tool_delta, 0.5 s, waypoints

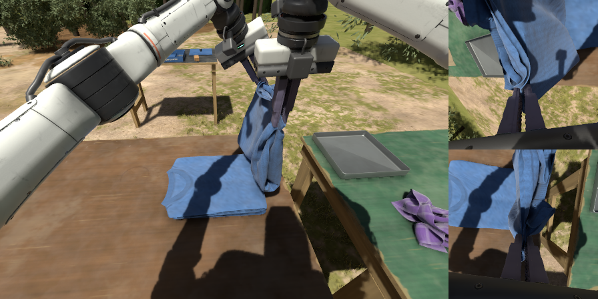R 125 229 375, 4 99 14, 100 -5 5, 7. L 116 218 564, 52 81 27, -85 52 9, 7. Base. Head 14 40. Camera 1379, 0 65 76, 100 0 0

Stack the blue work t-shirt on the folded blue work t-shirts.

R505480522505486508499 L501512521510506512499 B500500500 E500500
